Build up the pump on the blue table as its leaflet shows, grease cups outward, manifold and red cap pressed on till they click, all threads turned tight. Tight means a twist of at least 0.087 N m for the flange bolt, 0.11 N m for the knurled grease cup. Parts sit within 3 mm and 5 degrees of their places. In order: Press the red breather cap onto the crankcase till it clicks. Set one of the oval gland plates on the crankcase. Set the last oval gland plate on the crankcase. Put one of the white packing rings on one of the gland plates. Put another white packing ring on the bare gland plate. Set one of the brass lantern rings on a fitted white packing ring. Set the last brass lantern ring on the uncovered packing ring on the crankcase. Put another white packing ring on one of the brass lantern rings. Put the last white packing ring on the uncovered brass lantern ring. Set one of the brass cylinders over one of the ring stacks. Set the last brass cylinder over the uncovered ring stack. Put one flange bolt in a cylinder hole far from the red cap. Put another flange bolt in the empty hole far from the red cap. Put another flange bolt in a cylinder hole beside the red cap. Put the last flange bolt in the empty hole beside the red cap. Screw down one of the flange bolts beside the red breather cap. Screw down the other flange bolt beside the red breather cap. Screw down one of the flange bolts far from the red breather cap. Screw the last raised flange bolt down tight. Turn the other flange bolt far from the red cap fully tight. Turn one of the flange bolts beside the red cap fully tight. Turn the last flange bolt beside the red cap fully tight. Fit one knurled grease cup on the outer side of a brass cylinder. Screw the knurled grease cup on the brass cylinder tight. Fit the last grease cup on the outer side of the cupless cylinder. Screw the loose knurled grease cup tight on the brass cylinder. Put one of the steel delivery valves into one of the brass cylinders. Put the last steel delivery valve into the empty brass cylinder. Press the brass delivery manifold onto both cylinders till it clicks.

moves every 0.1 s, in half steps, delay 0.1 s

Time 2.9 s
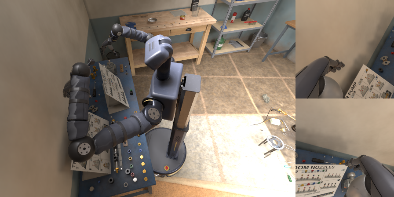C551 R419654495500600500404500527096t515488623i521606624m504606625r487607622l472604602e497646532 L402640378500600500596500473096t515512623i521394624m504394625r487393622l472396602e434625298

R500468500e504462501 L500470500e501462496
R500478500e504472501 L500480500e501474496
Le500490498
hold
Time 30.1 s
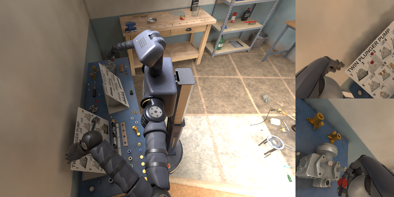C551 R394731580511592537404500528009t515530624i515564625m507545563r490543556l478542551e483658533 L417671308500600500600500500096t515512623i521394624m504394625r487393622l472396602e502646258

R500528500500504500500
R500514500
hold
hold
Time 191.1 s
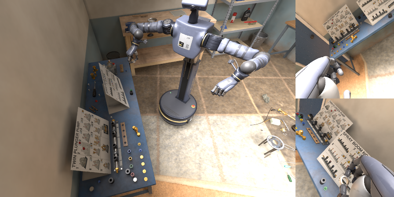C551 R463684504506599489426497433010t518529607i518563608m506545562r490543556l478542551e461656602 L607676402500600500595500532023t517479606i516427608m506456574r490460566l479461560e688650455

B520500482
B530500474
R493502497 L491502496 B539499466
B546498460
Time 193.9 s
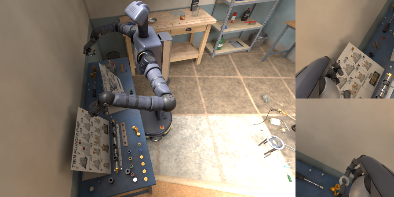C551 R362684534499599487401498488010t518529607i518563608m506545562r490543556l478542551e417656617 L422676369500600500596500472023t517479606i516427608m506456574r490460566l479461560e520650366

hold
hold
R500502502 B500500500
R505512515
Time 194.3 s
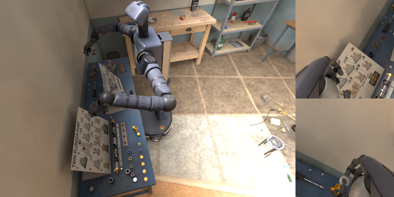C551 R362684534499599487401498488010t518529607i518563608m506545562r490543556l478542551e417656617 L422676369500600500596500472023t517479606i516427608m506456574r490460566l479461560e520650366

R513526532500498500500
R522544555
R528560574500496500500
R532572587500494500500
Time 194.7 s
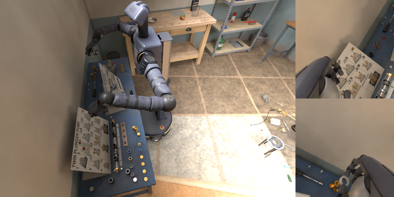C551 R365691543499599488401498487010t518529607i518563608m506545562r490543556l478542551e430655625 L422676368500600500596500472023t517479606i516427608m506456574r490460566l479461560e520650366

R535576593
R536576595500496500500
R535576593500494500500
R535574589
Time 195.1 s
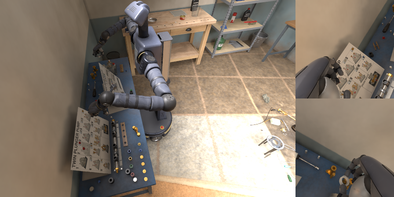C551 R373707562500599488401498483010t518529607i518563608m506545562r490543556l478542551e451646635 L422676369500600500596500472023t517479606i516427608m506456574r490460566l479461560e520650366

R532572585500496500500
R528566576500496500500
R524558567500496500500
R519548551
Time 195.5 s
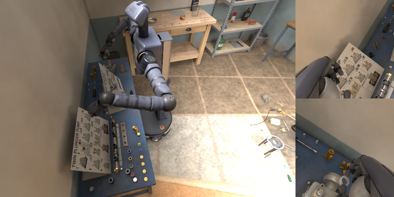C551 R379722580500599488402498480010t518529607i518563608m506545562r490543556l478542551e460639636 L422676369500600500596500472023t517479606i516427608m506456574r490460566l479461560e520650366

R514540540
R509532523t500504497
R504526509
hold
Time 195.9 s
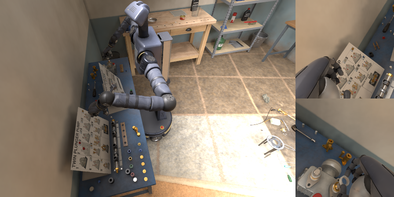C551 R382730587500599488402498479010t518530606i518563608m506545562r490543556l478542551e460638636 L422676369500600500596500472023t517479606i516427608m506456574r490460566l479461560e520650366

R500504498500498500500
hold
R500500500
hold
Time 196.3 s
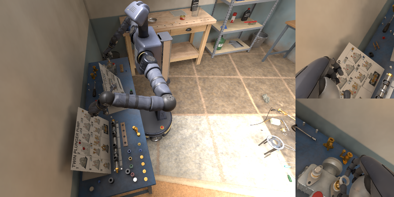C551 R382731587501599488402498478010t518530606i518564608m506545562r490543556l478542551e460639636 L422676369500600500596500472023t517479606i516427608m506456574r490460566l479461560e520650366

hold
R500504502
R500508502
R500512502
R500512502
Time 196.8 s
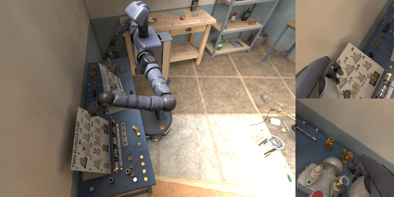C551 R382732587501599488402498478010t518530606i518564608m506545562r490543556l478542551e459639636 L422676369500600500596500472023t517479606i516427608m506456574r490460566l479461560e520650366

R500510502
R500510500
R500510498
R500510498
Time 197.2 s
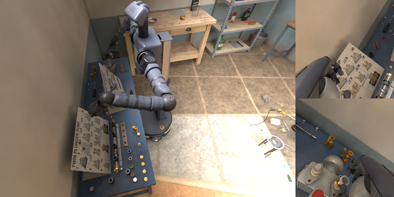C551 R382735587501599488402498478010t518530606i518564608m506545562r490543556l478542551e458641636 L422676369500600500596500472023t517479606i516427608m506456574r490460566l479461560e520650366

R500512500
R500512500
R500510500
R500508500
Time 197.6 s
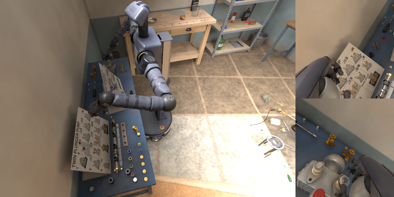C551 R382737587501599488402498478010t518530606i518564608m506545562r490543556l478542551e457642636 L422676369500600500596500472023t517479606i516427608m506456574r490460566l479461560e520650366

R500506500
hold
hold
hold
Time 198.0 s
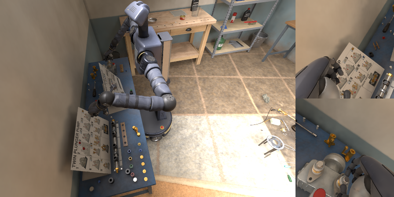C551 R382738587501599488402498478010t518530606i518564608m506545562r490543556l478542551e457642636 L422676369500600500596500472023t517479606i516427608m506456574r490460566l479461560e520650366

Rt500501499i500497499
Rt500499500i500499500
Rt500498500i500501500
Rt500497501i500503500
Rt500496501i500504500
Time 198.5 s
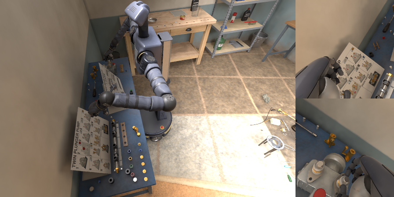C551 R382738587501599488402498478012t518528606i518565609m506545562r490543556l478542551e457642636 L422676369500600500596500472023t517479606i516427608m506456574r490460566l479461560e520650366

Rt500496500i500504500
Rt499498499m500499504r500498504l501498502
Ri499502499m500498507r500499503l500499503
R500492500i499501499m500499509r500498507l501498506
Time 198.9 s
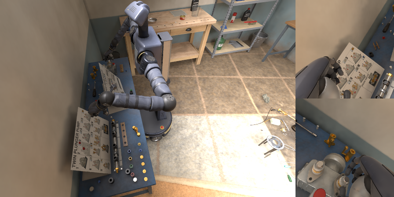C551 R382738587501599488402498478017t518524606i518569608m506544564r490542558l478541552e457642636 L422676369500600500596500472023t517479606i516427608m506456574r490460566l479461560e520650366

R500474500r500500504
R502466500m500500505r500500504l500500502
R502468502m500500503r500500502l500500502
R502478500r500500502
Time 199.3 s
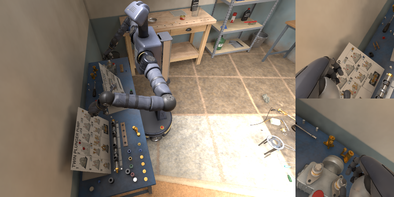C551 R382733587500599488402498478017t517524606i517570608m506543573r490542563l478540557e459639636 L422676369500600500596500472023t517479606i516427608m506456574r490460566l479461560e520650366

Rl501499502
R498498500r500499501
Rr500499501l500500501
hold
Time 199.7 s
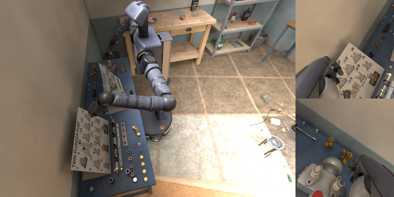C551 R382731587501599488402498478017t517524606i517570608m506543574r490541565l479539559e460638636 L422676369500600500596500472023t517479606i516427608m506456574r490460566l479461560e520650366

Rt500499501i500501502m500500501
Rt501494509i500508511m499501512
Rt502481517i501522517m498509532
Rt499471516i504530514m499538547
Rt498471508i505523506m501560537r500500501
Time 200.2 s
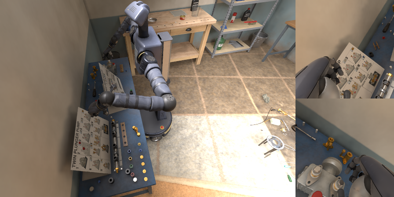C551 R382731587501599488402498478039t519512620i517586623m505547597r490540565l478539559e460638636 L422676369500600500596500472023t517479606i516427608m506456574r490460566l479461560e520650366

Ri506510500m502546518
Rt498492498i504505499m502529502
hold
Rm500506499
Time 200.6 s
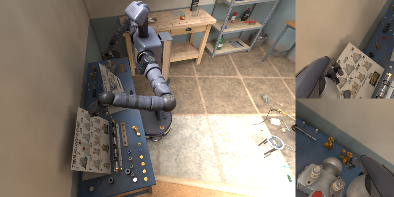C551 R382731587501599488402498478096t516489623i523604625m506602626r490540566l478539560e460638636 L422676369500600500596500472023t517479606i516427608m506456574r490460566l479461560e520650366

Rt499506502i500497501m500498500
R500482500t500516502i500489501m500488500e513500501
R498460500t500516501i500489500m500488500e518488500
R477446499502492500500i500491499m500488500e502488498
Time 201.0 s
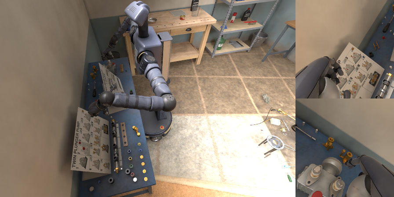C551 R382729587500599488402498478084t515498625i523596626m506598625r490540566l478539560e462637636 L422676369500600500596500472023t517479606i516427608m506456574r490460566l479461560e520650366

R453446498506480499500t500507499i500491499m500488500e485502499
R417476493506466501500t500512500i500488500m500488500
R390518490506456501500t500513500i500487500m500488500
R381546488506452501500t500502500i500499500m500499500
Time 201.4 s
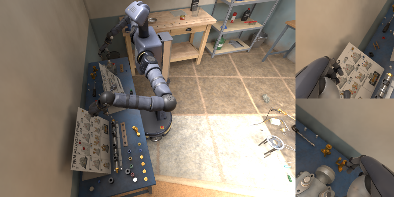C551 R370721586502600492408499461056t515511625i524583625m506583625r490540566l478539560e452646635 L422676368500600500596500472023t517479606i516427608m506456574r490460566l479461560e520650366

R383552489507452505500t500504500i500498500m500498500r500500499l501500499
R398550490507458507500i500495500m500495500r500499500l501500500
R415546493507464505500i500495500m500495500
R431540494507470505500t500499500i500499500m500499500
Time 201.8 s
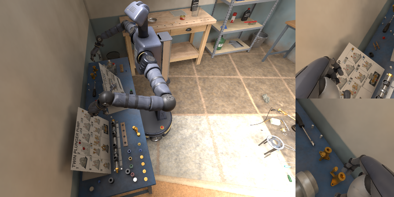C551 R346732585503600497425500434046t515517625i524577625m506577625r490540566l479539559e432665625 L422676369500600500596500472023t517479606i516427608m506456574r490460566l479461560e520650366

R444536497505476505500t500505499i500498499m500498499r500501499e443538452
R463532499503486504500t500501500i500498500m500498500r500501500
R484528501502494502500t500503500m500498500
R496518501t500499500
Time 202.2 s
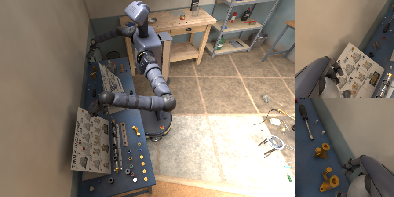C551 R336740584501600499436500423041t515519624i524575625m506575625r490540566l479539559e423671617 L422676369500600500596500472023t517479606i516427608m506456574r490460566l479461560e520650366

hold
hold
hold
R505514493500500502500
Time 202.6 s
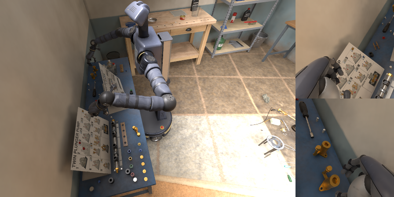C551 R336741584501600500436501423041t515519624i523575625m506575625r490540566l479539560e423672617 L422676369500600500596500472023t517479606i516427608m506456574r490460566l479461560e520650366

R507526484
R507536486
R505538493
R502532498
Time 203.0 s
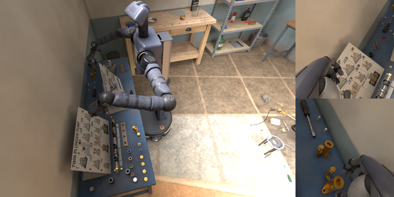C551 R337747582500600500436500423041t515519624i523575625m506575625r490540566l479539560e423675616 L422676369500600500596500472023t517479606i516427608m506456574r490460566l479461560e520650366

R500522498
R500512500
hold
hold
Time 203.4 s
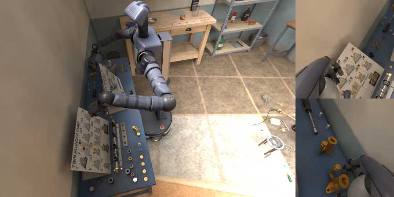C551 R337751581500600500436500423041t515519624i523575625m506575625r490540566l479539560e423676615 L422676369500600500596500472023t517479606i516427608m506456574r490460566l479461560e520650366

hold
Rt500508500i500492500m500492500
Rt500512500i500488500m500488500
Rt500511500i500488500m500488500
Rt500507501i500501500m500501500
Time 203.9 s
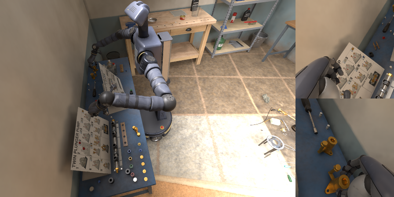C551 R337751581500600500436500423027t515525625i524567626m506567626r490540566l479539560e423676615 L422676369500600500596500472023t517479606i516427608m506456574r490460566l479461560e520650366

Rt501510497i499495498m500496497r500500499l500500499
Rt502521492i498490496m499491495r500500497l500500497
Rt503528489i498483495m499484494
Rm499486495r500500497
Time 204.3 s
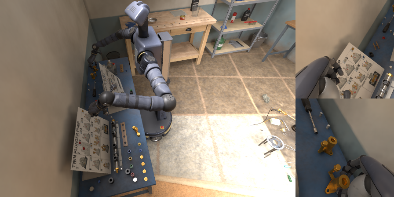C551 R337751581500600500436500423025t515527624i524567625m506567625r490540564l479539557e423676615 L422676369500600500596500472023t517479606i516427608m506456574r490460566l479461560e520650366

Rt503528490m500486495r500500497l501500498
Rl501501498
Rt502521494i498488497m500490497r500500497l501501498
Rt502520494i498489497m500491497r500500497l500500498
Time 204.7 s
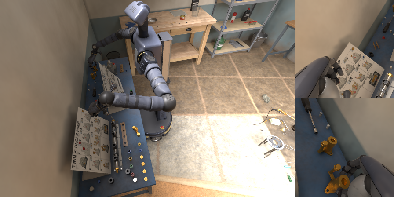C551 R337751581500600500436500423025t515527624i524567625m506566625r490540561l479540555e423676615 L422676369500600500596500472023t517479606i516427608m506456574r490460566l479461560e520650366

Rl500500498
Rr500501497l500500498
hold
hold
R500482500r499501499l500501499
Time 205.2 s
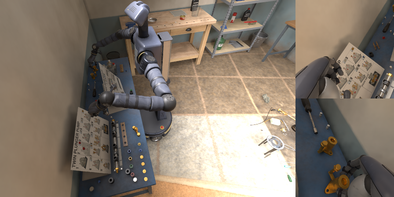C551 R337751581500600500436500423025t515526624i524567626m506566625r491541557l479540552e423676615 L422676369500600500596500472023t517479606i516427608m506456574r490460566l479461560e520650366

R500464500
R500458500t502522493i499488496m499490496r499501499
R502464500t502525492i498486496m499489496r500501499l500501499
R502478500t503527490i498485495m499487495
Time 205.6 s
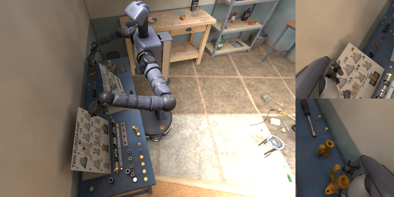C551 R337744581500600500436500423025t515527624i524567625m506566625r490542556l478541551e424673617 L422676369500600500596500472023t517479606i516427608m506456574r490460566l479461560e520650366

Rt503529490i498484495r500501499
Rm500487495
hold
R500494500
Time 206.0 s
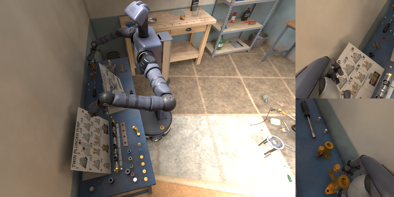C551 R337744581500600500436500423025t515527624i524567625m506566625r490543556l478542551e424673617 L422676369500600500596500472023t517479606i516427608m506456574r490460566l479461560e520650366

R500478500
R502458500
R511434496500502500500
R529420492e523454532
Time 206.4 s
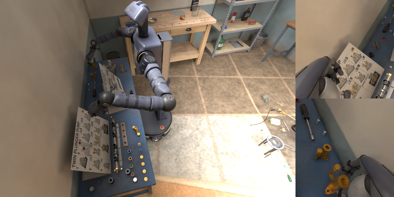C551 R338736581500600500436500424025t515527624i524567625m506566625r490543556l478542551e426669620 L422676369500600500596500472023t517479606i516427608m506456574r490460566l479461560e520650366

R558422486498502500500e546442546
R588436482498504498500
R607450476497504496500
R611460473497504496500
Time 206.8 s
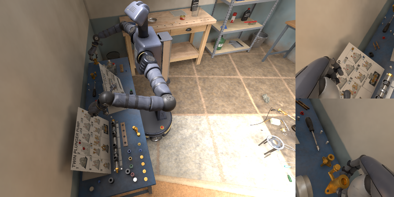C551 R354722577500600500434500425025t515527624i524567625m506566625r490543556l478542551e438657630 L422676369500600500596500472023t517479606i516427608m506456574r490460566l479461560e520650366

R605468474497504496500
R599474477497502496500
R588478480497502496500
R576482480497502496500
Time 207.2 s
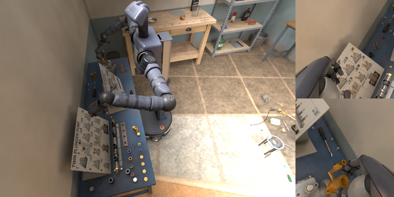C551 R375716572502600498432500427025t515527624i524567625m506566625r490543556l478542551e452645635 L422676369500600500596500472023t517479606i516427608m506456574r490460566l479461560e520650366

R562488485498502498500
R551496488498502498500
R531504494
R512512498
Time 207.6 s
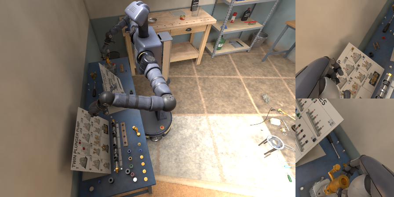C551 R386716569503600497431500428025t515527624i524567625m506566625r490543556l478542551e458639636 L422676369500600500596500472023t517479606i516427608m506456574r490460566l479461560e520650366

R502510500
hold
hold
hold
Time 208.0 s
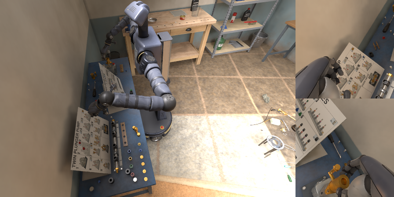C551 R386717570503600497431500428025t515527624i524567625m506566625r490543556l478542551e458640636 L422676369500600500596500472023t517479606i516427608m506456574r490460566l479461560e520650366

hold
hold
R500500500
R500506500500502498500
R500510500499504496500
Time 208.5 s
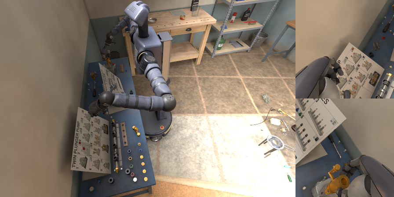C551 R386717570503600497431500428025t515527624i524567625m506566625r490543556l478542551e457640636 L422676369500600500596500472023t517479606i516427608m506456574r490460566l479461560e520650366

R500508500
R500508500
R500508500
R500510500
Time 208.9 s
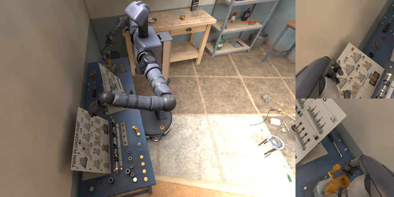C551 R386720569505600496430501429025t515527624i524567625m506566625r490543556l478542551e456641636 L422676369500600500596500472023t517479606i516427608m506456574r490460566l479461560e520650366

R500508500
R500508498
R502508498
R502510500
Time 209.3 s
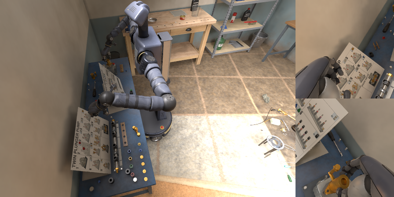C551 R386722569504600496430501429025t515527624i524567625m506566625r490543556l478542551e455642636 L422676369500600500596500472023t517479606i516427608m506456574r490460566l479461560e520650366

R500510502
R500508500
R500508500
R500508500
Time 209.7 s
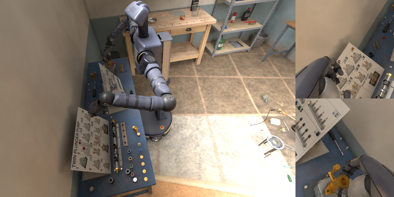C551 R386725569505600497430501429025t515527624i524567625m506566625r490543556l478542551e455643635 L422676369500600500596500472023t517479606i516427608m506456574r490460566l479461560e520650366

R502508500
R502508500
R500510500
R500510500
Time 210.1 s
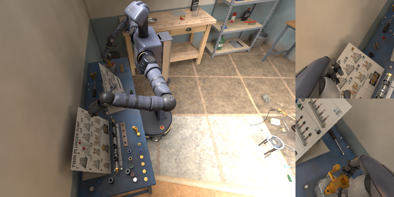C551 R386727570504600496430501429025t515527624i524567625m506566625r490543556l478542551e454644635 L422676369500600500596500472023t517479606i516427608m506456574r490460566l479461560e520650366

R500510500
R502506500
hold
hold
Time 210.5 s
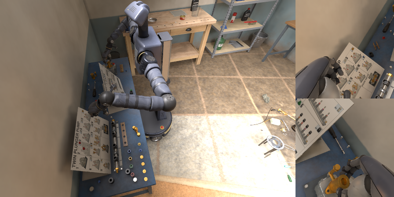C551 R386729569504600496430500429024t515527624i524567625m506566625r490543556l478542551e453644635 L422676369500600500596500472023t517479606i516427608m506456574r490460566l479461560e520650366

hold
R500500500502504500500
R500500500500506500500
hold
